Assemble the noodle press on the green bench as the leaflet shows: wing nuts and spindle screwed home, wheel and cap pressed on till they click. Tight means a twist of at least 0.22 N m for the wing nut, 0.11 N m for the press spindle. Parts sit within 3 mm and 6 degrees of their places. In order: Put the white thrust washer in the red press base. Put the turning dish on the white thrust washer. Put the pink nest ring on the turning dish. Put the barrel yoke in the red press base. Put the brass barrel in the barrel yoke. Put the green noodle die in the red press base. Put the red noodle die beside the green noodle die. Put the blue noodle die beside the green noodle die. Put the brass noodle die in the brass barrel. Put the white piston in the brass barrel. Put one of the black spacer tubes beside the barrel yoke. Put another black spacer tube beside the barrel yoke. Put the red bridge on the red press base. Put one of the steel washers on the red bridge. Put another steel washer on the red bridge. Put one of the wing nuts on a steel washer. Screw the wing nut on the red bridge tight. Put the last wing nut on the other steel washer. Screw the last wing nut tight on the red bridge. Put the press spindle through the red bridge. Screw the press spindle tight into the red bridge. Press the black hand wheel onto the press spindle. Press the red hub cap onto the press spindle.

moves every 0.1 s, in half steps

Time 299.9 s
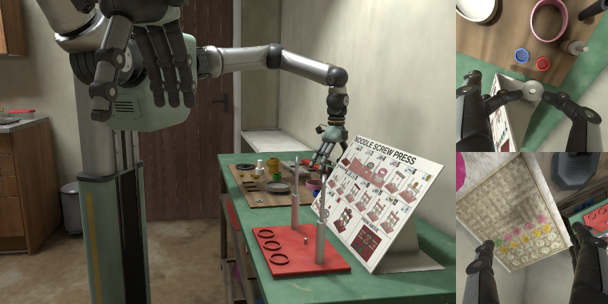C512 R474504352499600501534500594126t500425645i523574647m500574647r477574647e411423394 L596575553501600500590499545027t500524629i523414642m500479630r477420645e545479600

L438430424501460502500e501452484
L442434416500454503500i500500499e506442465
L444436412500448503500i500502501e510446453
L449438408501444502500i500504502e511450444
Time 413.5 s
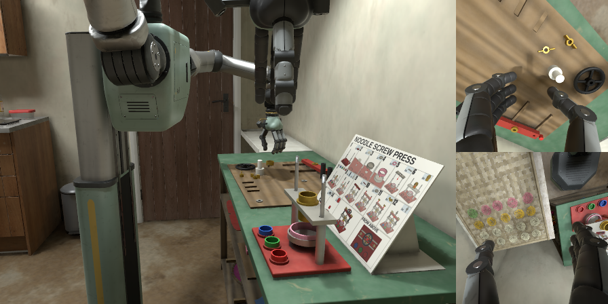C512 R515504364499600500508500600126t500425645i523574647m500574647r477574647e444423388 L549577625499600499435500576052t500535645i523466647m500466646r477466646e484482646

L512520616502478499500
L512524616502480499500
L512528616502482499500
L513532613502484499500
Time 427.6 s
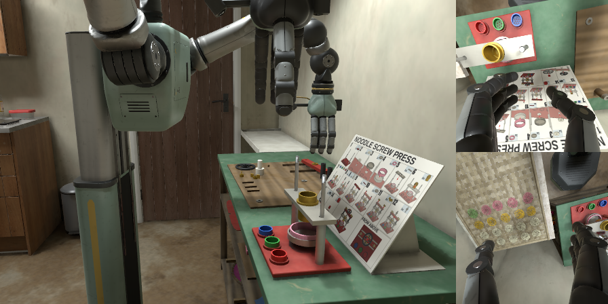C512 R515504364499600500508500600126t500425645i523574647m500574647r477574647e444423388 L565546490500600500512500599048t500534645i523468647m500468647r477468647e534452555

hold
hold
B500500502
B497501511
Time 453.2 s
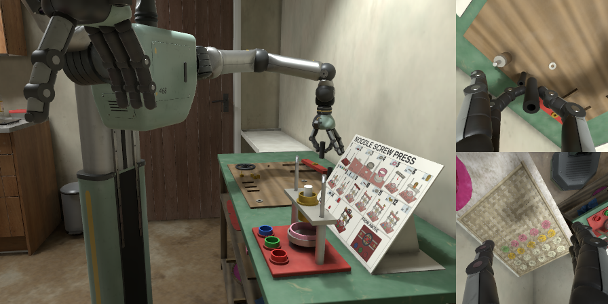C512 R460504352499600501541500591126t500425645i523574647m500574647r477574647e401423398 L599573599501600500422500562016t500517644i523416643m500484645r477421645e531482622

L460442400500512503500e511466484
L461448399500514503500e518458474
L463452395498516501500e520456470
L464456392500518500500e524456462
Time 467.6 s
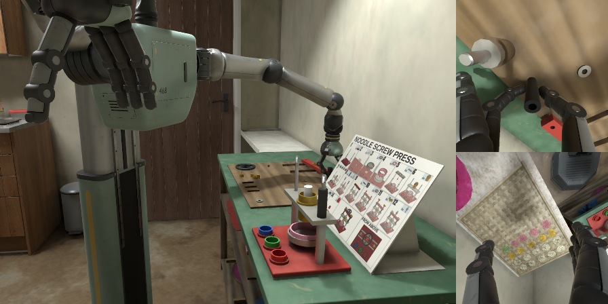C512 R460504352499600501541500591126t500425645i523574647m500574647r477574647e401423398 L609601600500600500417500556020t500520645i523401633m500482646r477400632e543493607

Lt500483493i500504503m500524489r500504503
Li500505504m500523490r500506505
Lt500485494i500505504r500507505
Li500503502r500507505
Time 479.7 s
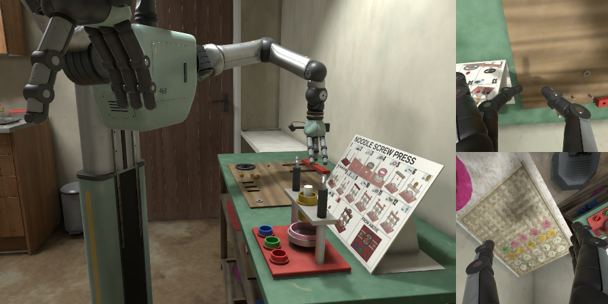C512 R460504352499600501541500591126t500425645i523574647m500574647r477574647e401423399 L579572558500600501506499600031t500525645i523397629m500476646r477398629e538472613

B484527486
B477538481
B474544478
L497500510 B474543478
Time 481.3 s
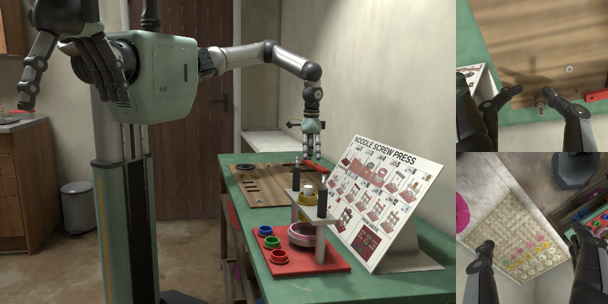C512 R442504381499600501549500587126t500425645i523574647m500574647r477574647e387423433 L579573575500600500515500599031t500525645i523397629m500476646r477398629e544472633

Lm500499500
Lt500507503i500503503m500494502r500503503
Lt500522505i500512509m500478504r500511509
Lt500538503i500519513m500467503r500521514
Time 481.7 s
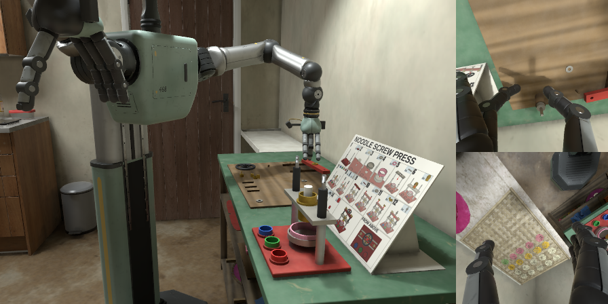C512 R442504381499600501549500587126t500425645i523574647m500574647r477574647e387423433 L579572575500600500515500599045t500532647i523401632m500469649r477401632e544472633

Lt500542498i500524514m500458498r500523514
Li500518509r500518509
Li500511505m500482496
Lt500511497r500505502
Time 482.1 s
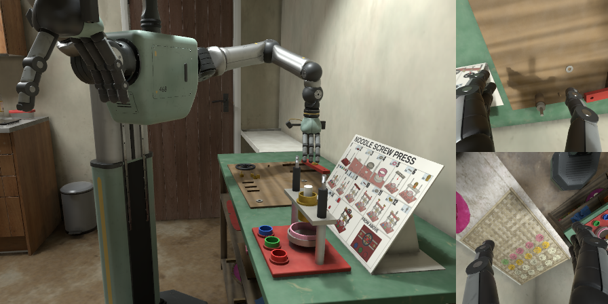C512 R442504380499600501549500587126t500425645i523574647m500574647r477574647e387423433 L579572575500600500515500599121t500569647i523423645m500430648r477423645e544472633

Lt500506498
L500498503t500499499i500502500m500501499r500503500
L504502519t500491500i500505500m500505500r500506500
L510504540500502500500t500489500i500508500m500508500r500508500
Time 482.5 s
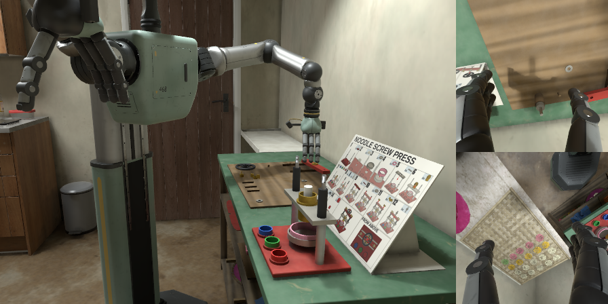C512 R442504380499600501549500587126t500425645i523574647m500574647r477574647e387423433 L580573577500600501515499599125t500571646i523428647m500429647r477429647e544473634

L516508565500508500500t500490499i500510500m500509500r500509500
L524512585500518500500t500492499i500511500m500510500r500510500e472528546
L526516598498530501500t500494500i500511500m500510500r500511500
L527518602498542501500t500495500i500511500m500511500r500511500
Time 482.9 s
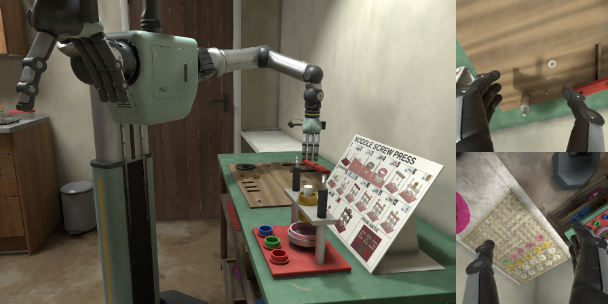C512 R442504381499600501549500587126t500425645i523574647m500574647r477574647e387423433 L585575594499600500528500596102t500560645i523441647m500441647r477441647e538478643

L529516601499552498500t500495500i500511500m500511500r500511500
L529518601500558497500t500494500i500511500m500511500r500511500
L529520601502564499500t500493500i500511500m500511500r500511500e483524520
L527522602500566500500t500492500i500511500m500512500r500511500
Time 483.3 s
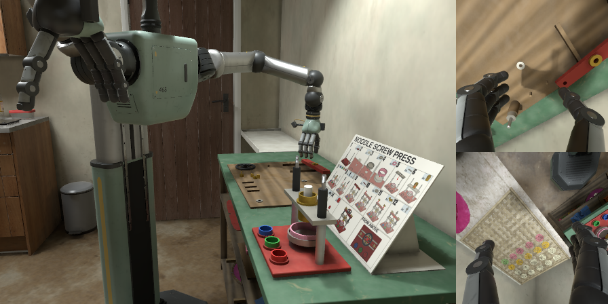C512 R442504381499600501549500587126t500425645i523574647m500574647r477574647e387423433 L592580616500600500566500575083t500555645i523455647m500454647r477455647e532483650

L529524601500564500500t500491500i500511500m500512500r500511500
L530526600502562499500t500491500i500505500m500505500r500505500
L527528600502554499500t500490500i500505500m500504500r500505500
L525528596500544497500t500490500e512518489
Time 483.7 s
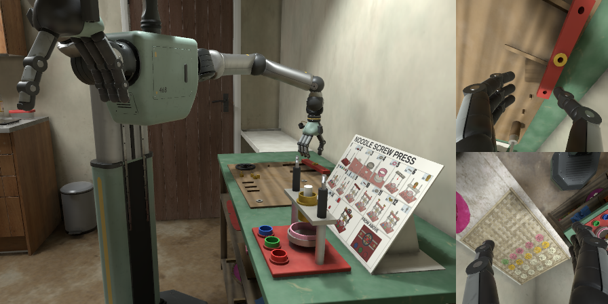C512 R442504381499600501549500587126t500425645i523574647m500574647r477574647e388423433 L599586639499600500592501539064t500545646i523463647m500464647r477463647e532486650

L525526586500532497500t500491500m500502500e515522484
L519524576502520499500t500498499i500503499m500504499r500503499e520522477
L517518560502510499500t500500499i500501500m500501500r500501500
L512514546502504499500t500497499
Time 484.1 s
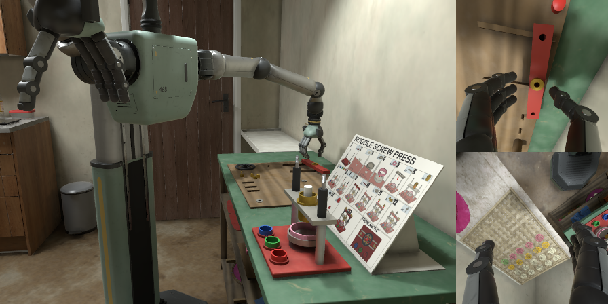C512 R442504381499600501549500587126t500425645i523574647m500574647r477574647e387423433 L604592656500600500597501522055t500539645i523467646m500467646r477467646e536490646

L508510531t500494499i500502500m500502500r500502500
L503506520t500499500i500499500m500499500r500499500
Lt500499500i500499500m500499500r500499500
Li500499500m500499500r500499500
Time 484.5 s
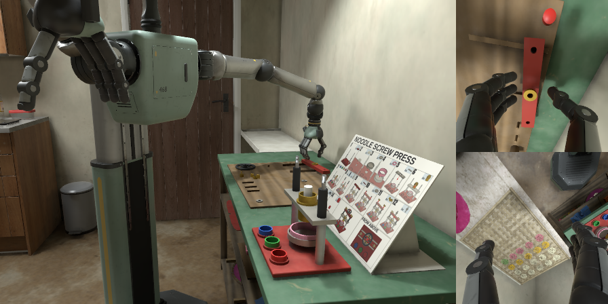C512 R442504381499600501549500587126t500425645i523574647m500574647r477574647e387423433 L605594661500600500598500522052t500536644i523466646m500466647r477466646e538492643

hold
hold
L498498501
L498500501
L494512499
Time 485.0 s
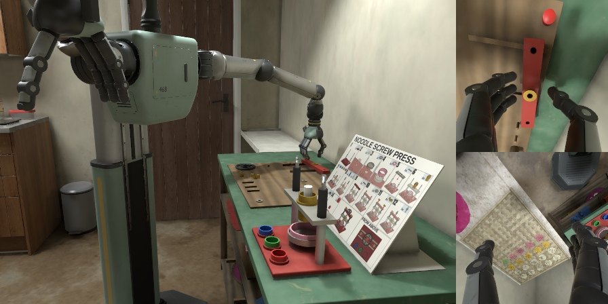C512 R442504381499600501549500587126t500425645i523574647m500574647r477574647e387423433 L605594661500600500598500522052t500536644i523466646m500466647r477466646e538492643

L493526498
L494534499
L497534500t500499500i500501500m500501500r500501500
L497524500t500496500i500505500m500505500r500505500
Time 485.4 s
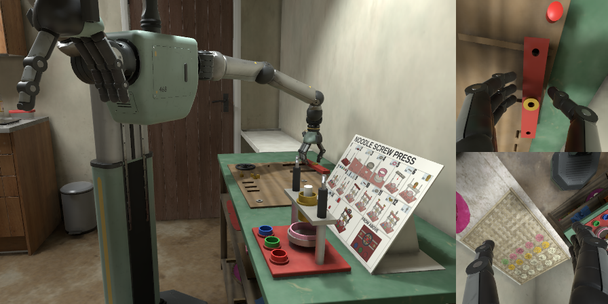C512 R442504381499600501549500587126t500425645i523574647m500574647r477574647e387423433 L604601661500600500598500522052t500536644i523466646m500466647r477466646e539495642

L498514497t500492500i500508500m500508500r500508500
L497506500t500489500i500511500m500511500r500511500
Lt500489500i500511500m500511500r500510500
Lt500496500i500505500m500505500r500505500
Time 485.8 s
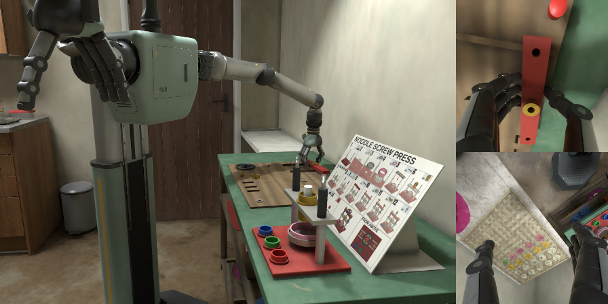C512 R442504381499600501549500587126t500425645i523574647m500574647r477574647e387423433 L604604661500600500598500522034t500527645i523476647m500476647r477476647e540497641

Lt500498500i500501500r500501500
Lt500487496i500506498m500506498r500506498
Lt500477491i500511496m500511496r500511496
Lt500474489i500514495m500514495r500514495
Lr500513496
L497496500t500475490i500514496m500515496r500514496
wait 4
L497494500
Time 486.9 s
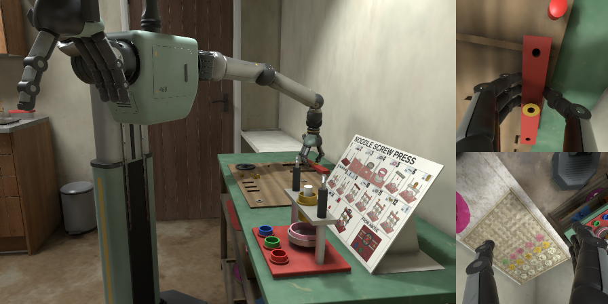C512 R442504381499600501549500587126t500425645i523574647m500574647r477574647e387423433 L604604661500600500598500522030t500525644i523477646m500478647r477477646e540497641

hold
hold
L495474494
L492452483
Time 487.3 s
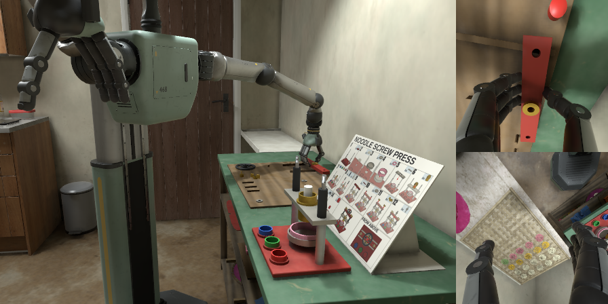C512 R442504381499600501549500587126t500425645i523574647m500574647r477574647e387423433 L604603660500600501598500522030t500525644i523477646m500477647r477477647e539495642

L486438455
L478430424498500501500
L477432402
L475438394
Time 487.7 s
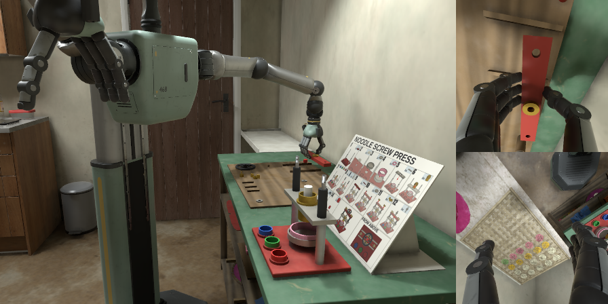C512 R442504381499600501549500587126t500425645i523574647m500574647r477574647e387423433 L601588646500600500598500522030t500525644i523477646m500477647r477477647e532489650

L473444390498502501500
L474450392
L473452390
L473454390498502501500e515482484
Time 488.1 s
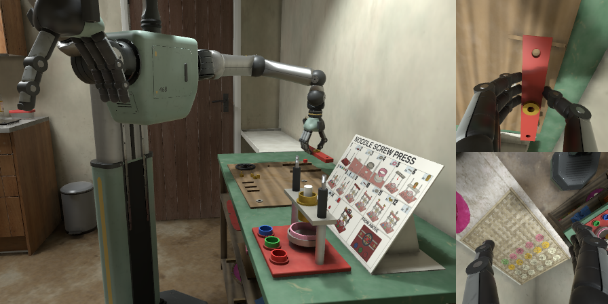C512 R442504381499600501549500587126t500425645i523574647m500574647r477574647e387423433 L595578622500600500598500521030t500525644i523477646m500477647r477477647e532487651

L473456390e523480478
L473454388497502500500e526476471
L470458387497504500500e531468462
L471460389e535462454
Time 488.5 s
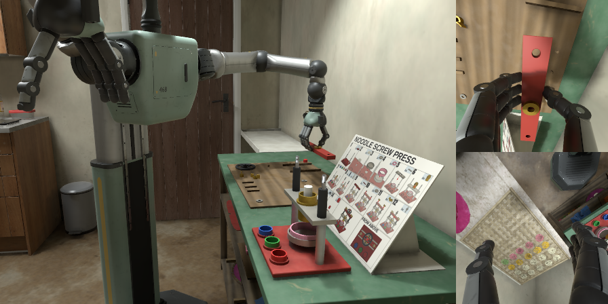C512 R442504381499600501549500587126t500425645i523574647m500574647r477574647e387423433 L590569597500600500598500519030t500525644i523477646m500477647r477477647e537481645

L471460389500502500500e540454440
L471462389500502500500e538452437
L471464389498504501500e537458430
L471466389e534456425
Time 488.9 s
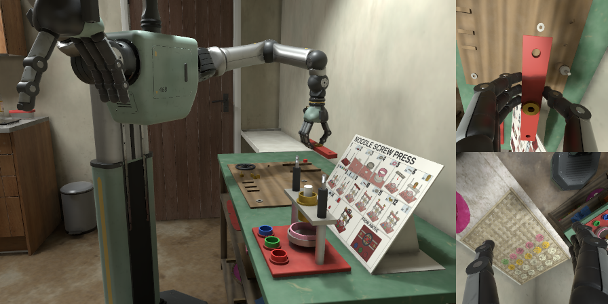C512 R442504380499600501549500587126t500425645i523574647m500574647r477574647e387423433 L584561573500600501599500517030t500525644i523477646m500477647r477477647e545471631

L470468387497502500500e530456420
L470470387499502498500
L470472387497504500500e523464408
L471474389e517462402
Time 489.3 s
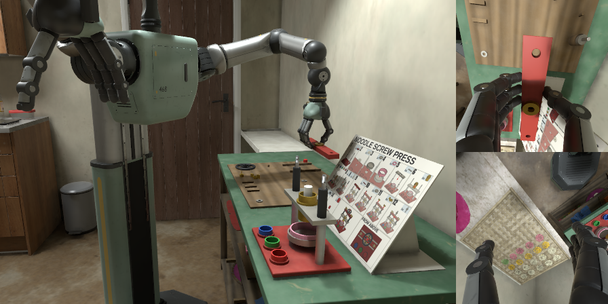C512 R442504380499600501549500587126t500425645i523574647m500574647r477574647e387423433 L577555547500600501599500515030t500525644i523477646m500477647r477477647e551462612

L473472388498502501500e513470400
L470474387500502500500e510482397
L469476386499502498500e504488399
L470478387497502500500e492478396
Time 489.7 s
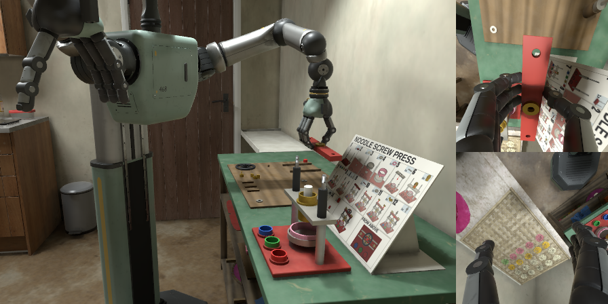C512 R442504380499600501549500587126t500425645i523574647m500574647r477574647e387423433 L571551522500600501599500513030t500525644i523477646m500477647r477477647e553457590

L470478387497502500500e483472390
L471478389e478482391
L470478387497502500500e475496394
L471480389e469504393
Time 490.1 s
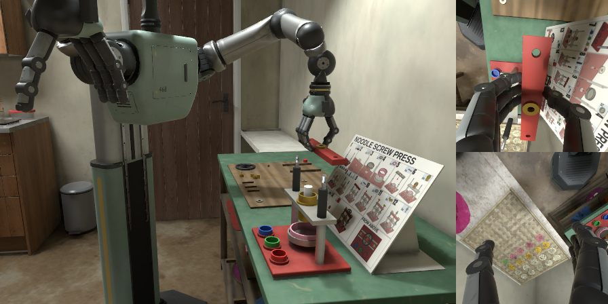C512 R442504380499600501549500587126t500425645i523574647m500574647r477574647e387423433 L564547496500600501599500512030t500525644i523477646m500477647r477477647e548453566

L474484399e465506401
L474486409e461506409
L479488428
L484490445
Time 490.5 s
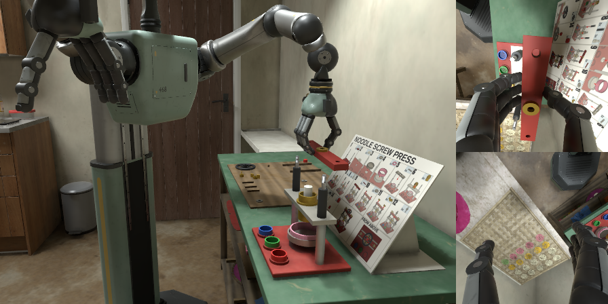C512 R442504380499600501549500587126t500425645i523574647m500574647r477574647e387423433 L559544475499600501599501512030t500525644i523477646m500477647r477477647e540454546

L491494464
L496498481
L498498494499500498500m500515494r500515495
hold
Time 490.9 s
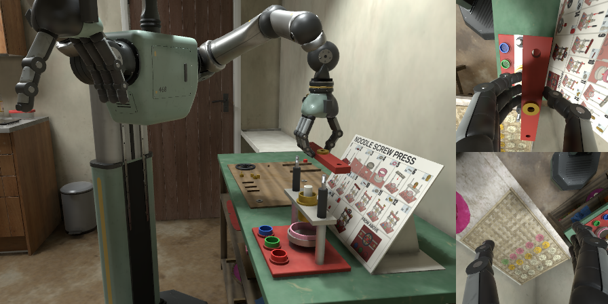C512 R442504380499600501549500587126t500425645i523574647m500574647r477574647e387423433 L558544469500600501599500512030t500525644i523477646m500478647r477477647e537456540

hold
L498496504497500500500
hold
hold
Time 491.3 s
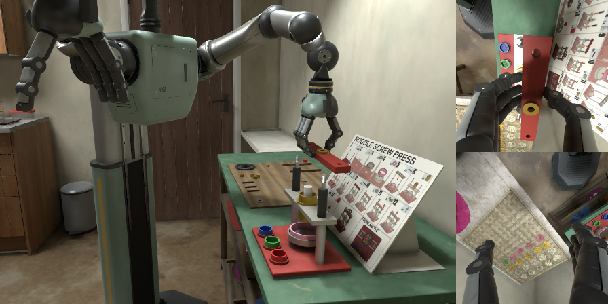C512 R442504380499600501549500587126t500425645i523574647m500574647r477574647e387423433 L557544469500600500599500512030t500525644i523478646m500478647r477477647e537456540

hold
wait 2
L500498507
hold
hold
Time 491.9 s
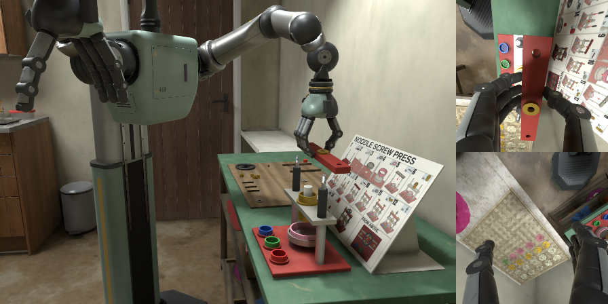C512 R442504380499600501549500587126t500425645i523574647m500574647r477574647e387423433 L558545470500600500599500512030t500525644i523478646m500478647r477477647e537456541

hold
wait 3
L485500506497500500500
L473504510494500502500
L468506511494500502500
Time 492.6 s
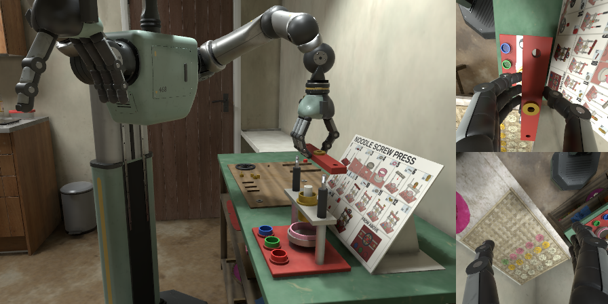C512 R442504380499600501549500587126t500425645i523574647m500574647r477574647e387423433 L555545470499600498599501512030t500525644i523478646m500478647r477478647e539456543

L470506513494500502500
L476502508
L485500506496500501500
L492500503
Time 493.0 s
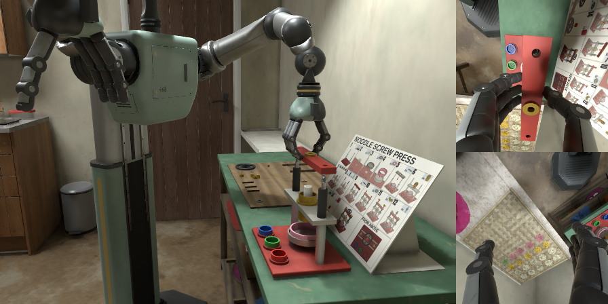C512 R442504380499600501549500587126t500425645i523574647m500574647r477574647e387423433 L550547471499600496599502512030t500525644i523478646m500478647r477478647e542456547

L498502504
L500502503
L498504504
L498504504
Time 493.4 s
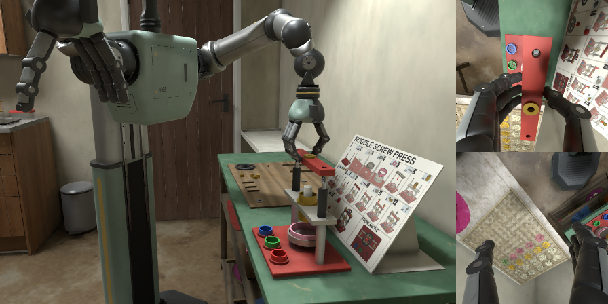C512 R442504380499600501549500587126t500425645i523574647m500574647r477574647e387423433 L550548471498600495599502512030t500525644i523478646m500478647r477478647e542457548

L498506504
L500506503
L500504503
L498500504
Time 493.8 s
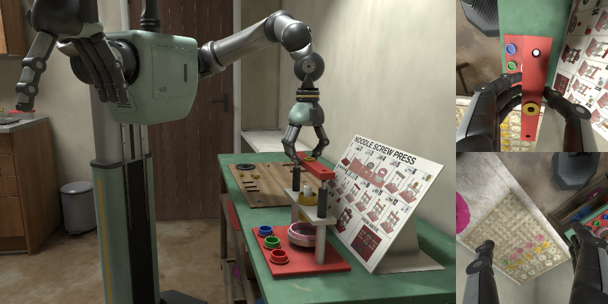C512 R442504380499600501549500587126t500425645i523574647m500574647r477574647e387423433 L550550471498600495599502512030t500525644i523478646m500478647r477478647e543458547

L498498504
hold
hold
L500514503
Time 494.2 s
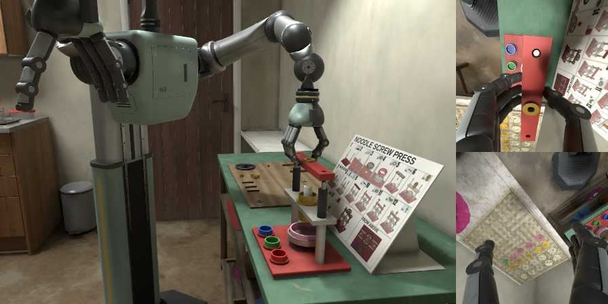C512 R442504380499600501549500587126t500425645i523574647m500574647r477574647e387423433 L550551471498600495599502512030t500525644i523478646m500478647r477478647e543458547

L500532503500500500500t500481493i500510497m500512496r500511496
L498532504t500493498i500504499m500504499r500504499
L498520504t500501500i500499500m500499500r500499500
L498506504
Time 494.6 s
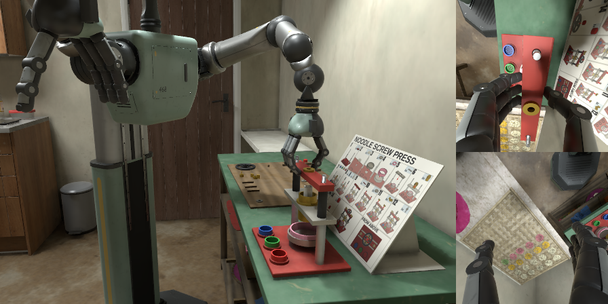C512 R442504380499600501549500587126t500425645i523574647m500574647r477574647e387423433 L550557471498600495599502512033t500527644i523476647m500476647r477476647e544462546

Li500499500m500499500r500499500
Lt500501500i500499500m500499500r500499500
L500500503t500502500i500497500m500497500r500497500
Lt500507500i500493500m500493500r500492500
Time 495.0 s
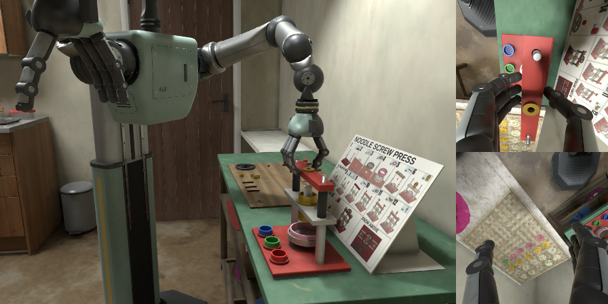C512 R442504380499600501549500587126t500425645i523574647m500574647r477574647e387423433 L550557472498600495599502512037t500529644i523474647m500474647r477474647e544462547

Lt500507500i500493500m500493500
Lt500505500
L498494504t500502501
L500474503
